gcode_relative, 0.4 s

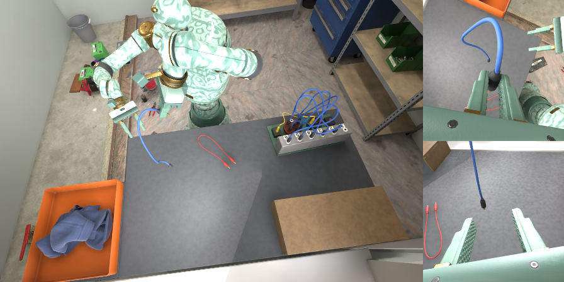R 555 32 254, 38 75 -54, 89 -45 0, 50. L 529 243 517, 34 -31 -89, -68 -74 0, 14. Base. Camera 754 586 1028, -36 -28 -89, -50 86 -7

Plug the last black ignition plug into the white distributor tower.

T2 G91 G1 X0.0 Y0.0 Z0.0 A0.0 B0.0 C0.0 S0.3
